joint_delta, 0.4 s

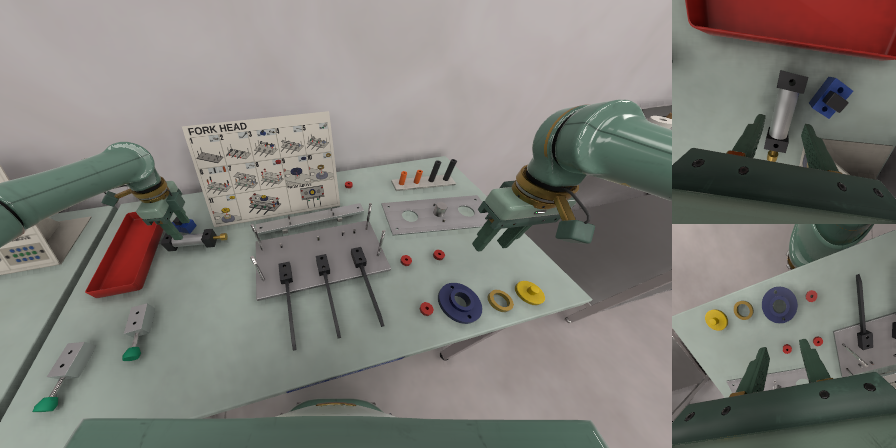R joints 91 67 -81 122 130 -116 86, 389 -298 210, 0 0 -100, -15 99 0, 43. L joints 82 53 -89 67 113 -93 -41, 537 436 77, -1 1 -100, 99 13 0, 52. Torso joints 371. Base. Head 0 49. Camera 133 0 555, 66 0 -75, 0 -100 0

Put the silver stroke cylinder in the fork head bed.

R500500500500500500500500 L461473497451483549459500 B500500500
